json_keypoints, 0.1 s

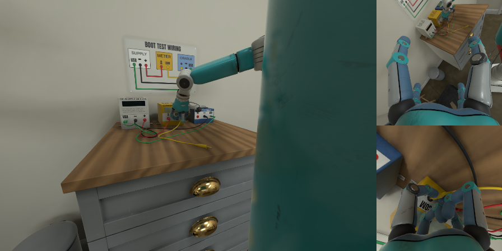R 507 -596 38, 42 -32 -85, 61 79 0, 6, tips 0 -11 112, 16 0 71, 0 8 111, 4 0 71. L 384 127 428, 26 -79 -55, -87 -45 23, 126, tips 0 73 123, 73 0 123, 0 -73 123, -73 0 123. Base. Head -58 13. Camera 126 -79 156, 52 -83 -23, -85 -53 0
{"right": {"points": [457.4, -557.4, 140.5, 499.4, -606.2, 38.4, 515.1, -586.0, 38.5], "thumb": [0.0, -11.3, 111.9], "index": [15.7, 0.0, 71.5], "middle": [0.0, 7.7, 111.1], "ring": [3.9, 0.0, 71.2]}, "left": {"points": [352.1, 222.7, 494.0, 320.5, 94.9, 444.9, 446.9, 160.0, 411.5], "thumb": [0.0, 72.7, 123.1], "index": [72.8, 0.0, 123.1], "middle": [0.0, -72.8, 123.1], "ring": [-72.8, 0.0, 123.1]}, "base": [0.0, 0.0, 0.000], "head": [-1.011, 0.230]}

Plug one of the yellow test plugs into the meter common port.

{"right": {"points": [462.2, -562.1, 140.7, 506.3, -609.5, 39.2, 518.6, -593.7, 39.1], "thumb": [0.0, 2.7, 99.7], "index": [74.9, 0.0, 122.4], "middle": [0.0, -12.6, 92.3], "ring": [12.9, 0.0, 66.2]}, "left": {"points": [352.7, 222.2, 493.9, 321.1, 94.5, 444.7, 447.6, 159.6, 411.3]}, "head": [-1.010, 0.230]}
